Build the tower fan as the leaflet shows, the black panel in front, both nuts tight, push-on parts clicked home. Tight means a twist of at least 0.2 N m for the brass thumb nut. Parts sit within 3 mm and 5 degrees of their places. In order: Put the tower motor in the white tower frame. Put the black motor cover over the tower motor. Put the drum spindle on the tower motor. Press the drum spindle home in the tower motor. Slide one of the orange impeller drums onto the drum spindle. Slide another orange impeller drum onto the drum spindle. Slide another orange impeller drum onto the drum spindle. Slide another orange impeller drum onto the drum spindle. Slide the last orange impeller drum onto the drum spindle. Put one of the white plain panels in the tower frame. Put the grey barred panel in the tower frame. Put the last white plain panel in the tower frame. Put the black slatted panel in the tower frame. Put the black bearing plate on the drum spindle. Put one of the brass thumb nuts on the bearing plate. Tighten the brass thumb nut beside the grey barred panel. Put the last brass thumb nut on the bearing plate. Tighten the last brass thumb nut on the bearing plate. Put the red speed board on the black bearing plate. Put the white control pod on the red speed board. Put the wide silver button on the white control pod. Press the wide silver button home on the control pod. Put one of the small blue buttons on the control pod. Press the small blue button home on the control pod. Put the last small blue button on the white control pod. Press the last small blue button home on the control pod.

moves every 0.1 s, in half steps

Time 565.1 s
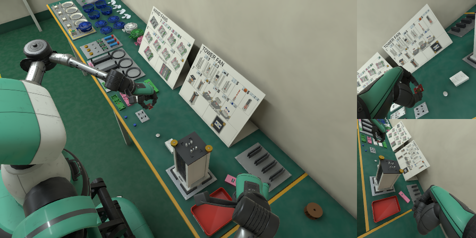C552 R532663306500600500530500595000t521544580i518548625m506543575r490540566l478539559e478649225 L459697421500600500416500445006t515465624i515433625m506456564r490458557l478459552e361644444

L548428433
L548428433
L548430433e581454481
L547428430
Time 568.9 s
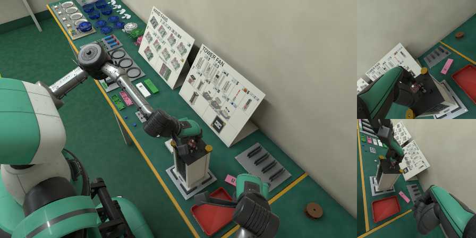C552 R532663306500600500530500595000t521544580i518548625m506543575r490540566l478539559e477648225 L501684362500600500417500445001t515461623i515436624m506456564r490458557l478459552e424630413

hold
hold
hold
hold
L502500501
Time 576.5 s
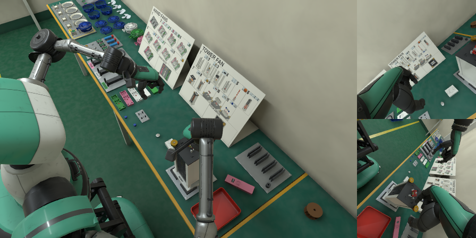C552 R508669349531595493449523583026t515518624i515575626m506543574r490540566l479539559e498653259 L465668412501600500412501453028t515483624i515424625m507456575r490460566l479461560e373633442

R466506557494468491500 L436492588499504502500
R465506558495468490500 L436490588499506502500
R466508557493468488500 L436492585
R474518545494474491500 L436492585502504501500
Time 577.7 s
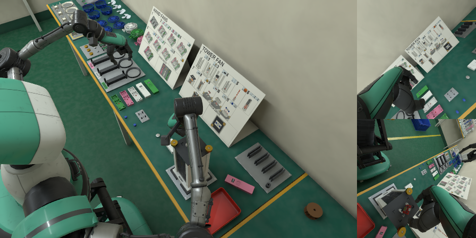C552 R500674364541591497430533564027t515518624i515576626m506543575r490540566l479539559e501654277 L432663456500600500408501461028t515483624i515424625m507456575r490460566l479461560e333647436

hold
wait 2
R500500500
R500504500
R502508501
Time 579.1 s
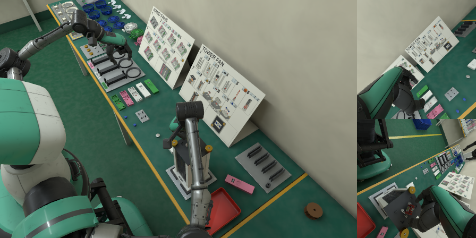C552 R501679365542591497431534563027t515518624i515576626m506543575r490540566l479539559e501656276 L432663456500600501408500461028t515483624i515424625m507456575r490460566l479461560e332647436

R504510498
R506510499
R504510500
R504510500
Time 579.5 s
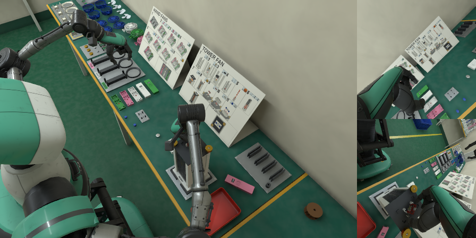C552 R502682364542591497431534563027t515518624i515576626m506543575r490540566l479539559e501657276 L432663456500600501408500461028t515483624i515424625m507456575r490460566l479461560e332647436

R503506499
hold
hold
hold
Rt500505500i500496500
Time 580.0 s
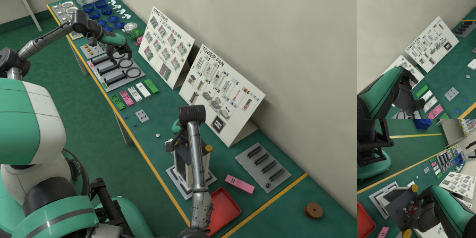C552 R502682364542591497431534563026t515518624i515576626m506543575r490540566l479539559e501658275 L432663456500600501408500461028t515483624i515424625m507456575r490460566l479461560e332647436

R500498500t500506500i500494500
Rt500506500i500494500
Rt500505500i500494500
Rt500504500i500494500
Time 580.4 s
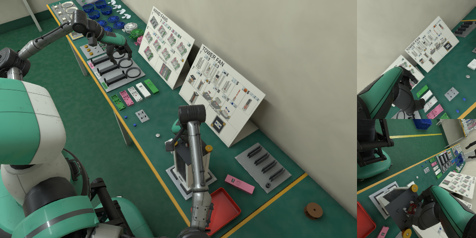C552 R502682364542591497431534563015t515525625i515568626m506543574r490540566l479539559e501658275 L432663456500600501408500461028t515483624i515424625m507456575r490460566l479461560e332647436

Rt500504500i500494500
Rt500505500i500494500
Rt499505500i500494500
Rt500505500i500498500
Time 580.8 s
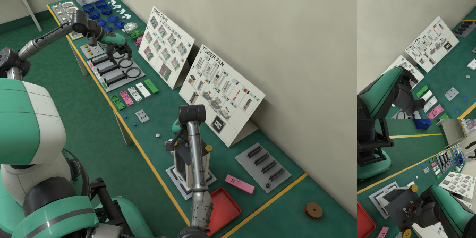C552 R502682364542591497431534563008t515530625i515563626m506543574r490540566l479539559e501657275 L432663456500600501408500461028t515483624i515424625m507456575r490460566l479461560e332647436

R501500498t500501499i500496499
Rt501506498i501492497m500500498r500500498l500500499
Rt501507498i502490497m500500497r500500497l500500497
Rt501508498m500500497r500500497
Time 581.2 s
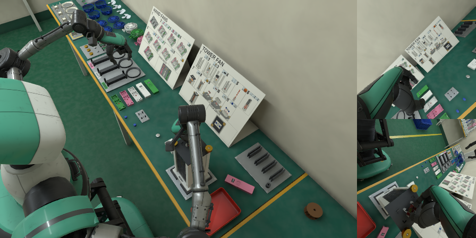C552 R502682364542591497431534563007t515530624i516560625m506544572r490540564l479540557e501657275 L432663456500600501408500461028t515483624i515424625m507456575r490460566l479461560e332647436

R503500499498502499500i501493498m500500497r500500497l500500498
Ri501493498m500500497r500500497l500500498
R501502498m500500497r500500497l501501498
hold
Rm500500497r500501498l500501498
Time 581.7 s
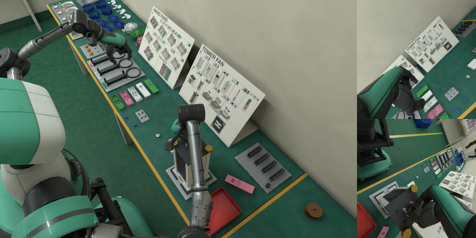C552 R502682364542591496431535564006t515531624i516560625m506544569r490540560l479540554e501657276 L432664456500600501408500461028t515483624i515424625m507456575r490460566l479461560e332647436

hold
Rm500500498r500501498
Ri501495499l500500499
Rm500500499
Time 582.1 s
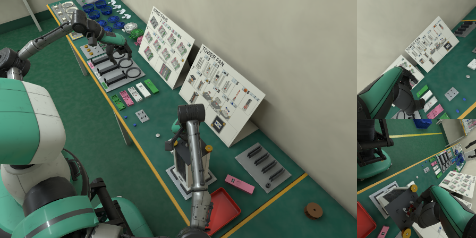C552 R502682364542591496431535564006t515531624i516560625m506544566r490541558l478541553e501657276 L432663456500600501408500461028t515483624i515424625m507456575r490460566l479461560e332647436

Rt502507499
hold
Rt503506498
hold
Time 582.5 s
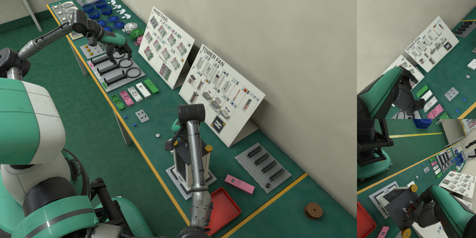C552 R502682364542591496431535564006t515531624i516560626m506544565r490541558l478541552e501657276 L432663456500600501408500461028t515483624i515424625m507456575r490460566l479461560e332647436

hold
hold
hold
R501496498
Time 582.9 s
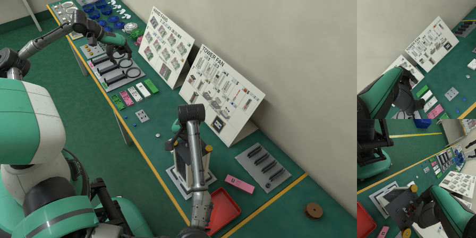C552 R502682364542591496431535564006t515531624i516560626m506544565r490541558l478541552e501657276 L432663456500600501408500461028t515483624i515424625m507456575r490460566l479461560e332647436

R501490498
R501482498t501506499
R500476500t499505499
R500472500t498504499
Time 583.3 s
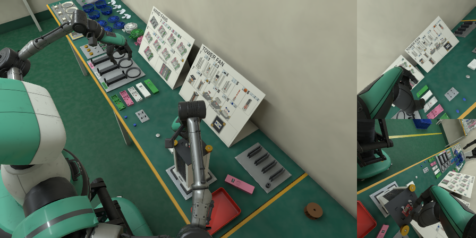C552 R502678364542591496431535564000t516536623i517556624m506544565r490541558l478541552e501656276 L432663456500600501408500461028t515483624i515424625m507456575r490460566l479461560e332647436

R499472502t499502499
R497482501t501501500
Rt501500500
hold
hold
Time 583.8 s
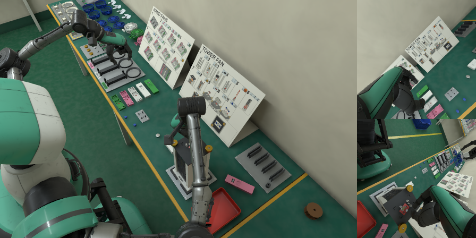C552 R502675364542591496431535564000t516537623i517555624m506544565r490541558l478541552e501654278 L432663456500600501408500461028t515483624i515424625m507456575r490460566l479461560e332647436

R505474489502506501500 L514500478501498498500t500496500i500503500
R511452476502512504500 L531500456500496496500t500495500i500504500
R523462457506522509500 L545500434500492496500i500504500
R530484443508530510500 L555502421500490496500t501490499i501509499m500500499l500500499
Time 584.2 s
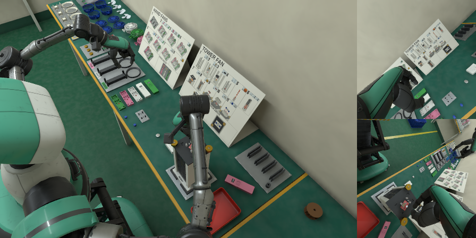C552 R504668360539592494436531571000t516537622i517555624m506544565r490541558l478541552e501653274 L438664448502600501409503458022t515479624i515427625m507457575r490460566l479461560e336646437

R533494438508534510500 L561502413502490494500t500499500i500501500m499500500l500499500
R533494438510534511500 L562500411502492494500t501492499i501508499m500500499l500500499
R532494440510534511500 L561502413500492493500t499503501i499497501m500500501l500500501
R531494441507534512500 L560502415500490493500e574474514
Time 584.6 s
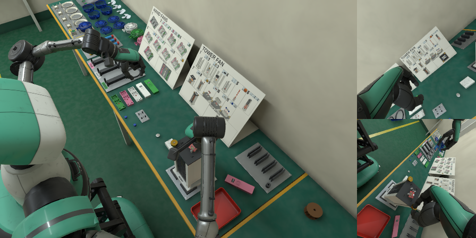C552 R511667346530595492455521587000t516537622i517555624m506544565r490541558l478541552e498654258 L451664429507600502412507452013t516473624i516433625m506457574r490460566l479461559e349643442

R531494441507534512500 L558502414500490493500e583470511
R531494441508534510500 L558500414502490494500t500502500e594470506
R532496440510534511500 L561504413502492494500m500500499e600474500
R532494440510534511500 L561502413500492493500e604474491
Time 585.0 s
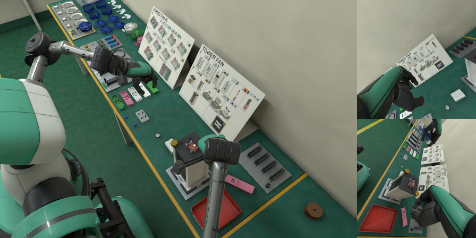C552 R517666333519598492477513596000t516537622i517555624m506544565r490541558l478541552e493654245 L464665411511599504416511446020t515477625i515429626m506457575r490460566l479461560e369636443

R532494440508534510500 L561502413500490493500e607472481
R531496441507534512500 L558502414500490493500e609476471
R532492440510534511500 L558502414500490493500e607474460
R532496440510534511500 L558502414502492494500
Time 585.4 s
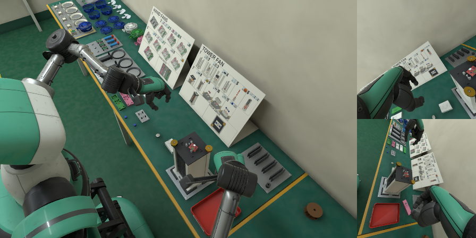C552 R524665320509599495502505600000t516537622i517555624m506544565r490541558l478541552e486652234 L478666393515599505421515440020t515477625i515429626m506457574r490460566l479461560e392631437

R533494438508534510500 L559500412503492492500
R530494439508532510500 L559502412501490491500
R525494450506526509500 L558504414500490493500e586484429
R516496465505520508500 L556506417500492493500
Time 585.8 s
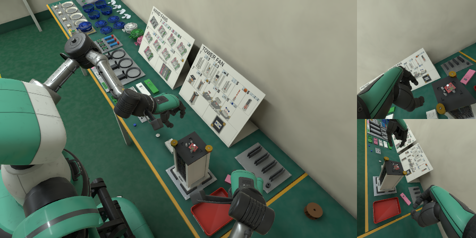C552 R530664308501600499525500597000t516537622i517555624m506544565r490541558l478541552e478649225 L491666374520598507427520435020t515477625i515429626m506457574r490460566l479461560e413627424

R509498482 L549520427500492493500
R503500495500504500500 L539540444500492493500
L522552469502494494500
L507550493500496496500
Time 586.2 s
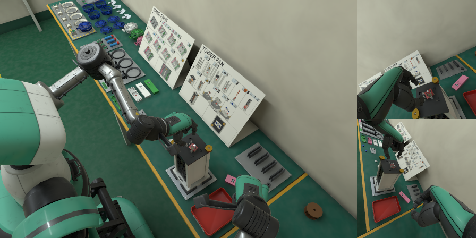C552 R532664306500600500530500595000t516537622i517555624m506544565r490541558l478541552e477649224 L500673362524597509432523431020t515477625i515429626m506457574r490460566l479461560e425630412

L499532502
hold
hold
hold
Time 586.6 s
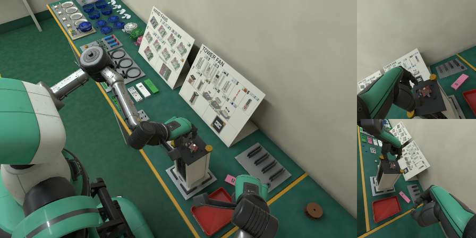C552 R531664306500600500530500596000t516537622i517555624m506544565r490541558l478541552e477649224 L500677362524597509432524430020t515477625i515429626m506457574r490460566l479461560e425632412

hold
L503512502493502507500e497500505
L508524505487504513500e495510511
L508526505491504511500
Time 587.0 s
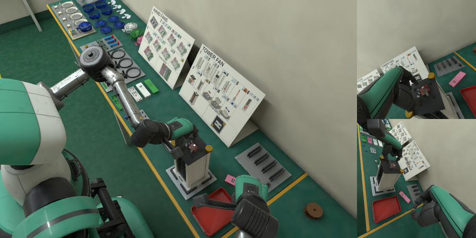C552 R531664306500600500530500596000t516537622i517555624m506544565r490541558l478541552e477649224 L500680362520598504430517430020t515477625i515429626m506457574r490460566l479461560e425633413

L505522503
L503516499
hold
hold
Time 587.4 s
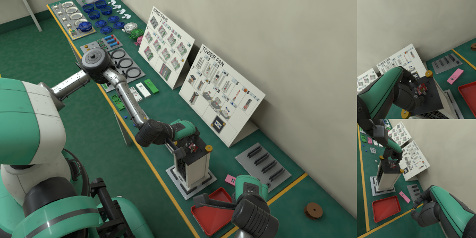C552 R531664306500600500530500596000t516537622i517555624m506544565r490541558l478541552e477649224 L501683362518598503429515431020t515477625i515429626m506457574r490460566l479461560e425635413

hold
hold
L499504502498500499500
L498508499
L498510499
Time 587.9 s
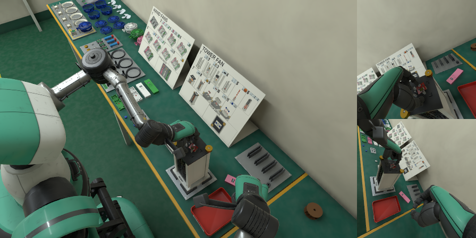C552 R531664306500600500530500596000t516537622i517555624m506544565r490541558l478541552e477649224 L501684362518598502429515431020t515477624i515429626m506457574r490460566l479461560e425635414

L500508500
L500498500
hold
L502500501t500501500
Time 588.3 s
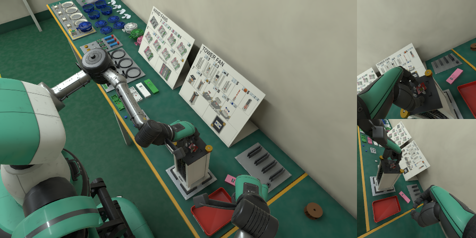C552 R532664306500600500530500596000t516537622i517555624m506544565r490541558l478541552e477649224 L501684362518598502429515431019t515477624i515429626m506457574r490460566l479461560e425635414

hold
hold
hold
L499498502502500497500t500499500i500502500
L501498503505498496500t501494499i501507499m500500499r500500499l500500498
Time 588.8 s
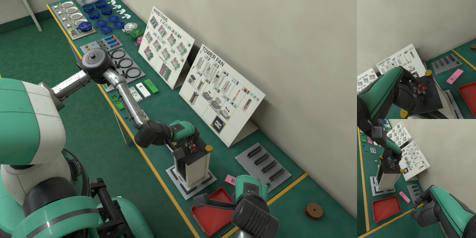C552 R532664306500600500530500596000t516537622i517555624m506544565r490541558l478541552e477649224 L501684362520598503430516431019t515477624i515430626m506457574r490460566l479461560e425635414

L501498503505498496500t501492498i501508498m500500497r500500497
Lt500493499i500507499m500500497l501500497
Lt499502501i499497501m500500502r500500502l500500501
Li499495501m500500502r500500502
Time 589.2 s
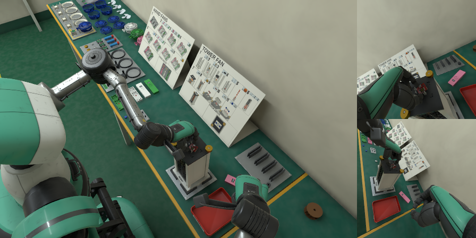C552 R531664306500600500530500596000t516537622i517555624m506544565r490541558l478541552e477649224 L501684363521598505430518431011t515472624i515434625m506457573r491460565l479461558e425635413

Lm500500502l500500502
Lm500500501r500500501
Lt500501500
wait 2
L498502499
L497502498
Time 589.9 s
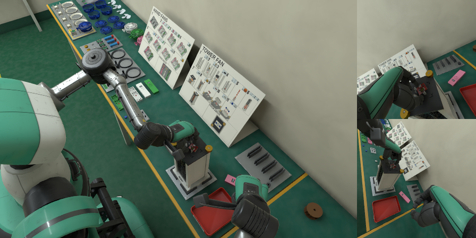C552 R531664306500600500530500596000t516537622i517555624m506544565r490541558l478541552e477649224 L501684363521598505430518431015t515474624i515432625m507457574r491460566l479461560e425635413

hold
hold
L500502500
hold
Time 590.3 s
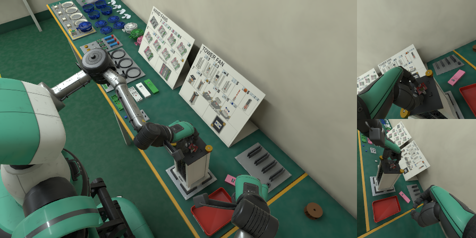C552 R531664306500600500530500596000t516537622i517555624m506544565r490541558l478541552e477649224 L501684362521598505430518431015t515474624i515432625m507457574r491460566l479461560e425635413

hold
Lt500496500i500505500
hold
Lt500496500i500505500
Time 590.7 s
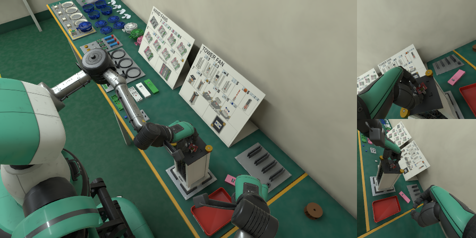C552 R531664306500600500530500596000t516537622i517555624m506544565r490541558l478541552e477649224 L501685362521598505430518431010t515471624i515435626m507457574r491460566l479461560e425635413

L500500500t500496500i500505500
Li500500499
Lt500497500i500499499
Lt500496500i500499500
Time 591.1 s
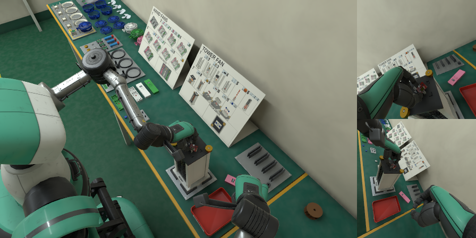C552 R532664306500600500530500596000t516537622i517555624m506544565r490541558l478541552e477649224 L501685362521598505430518431006t515467624i515436625m507457574r491460566l479461560e426635413

Li500498500
Lt500496500
Lt500496500i500499500
Li500499500
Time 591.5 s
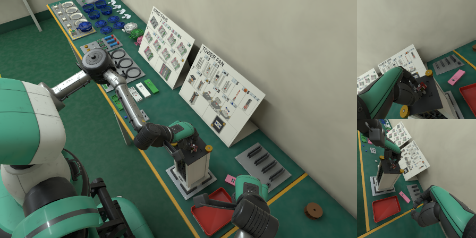C552 R531664306500600500530500596000t516537622i517555624m506544565r490541558l478541552e477649224 L501685362521598505430518431002t515462624i515434625m507457574r491460566l479461560e426635413

Lt500496500i500499500
Lt500496500
Lt500496500i500499500
Lt500498499i500503500
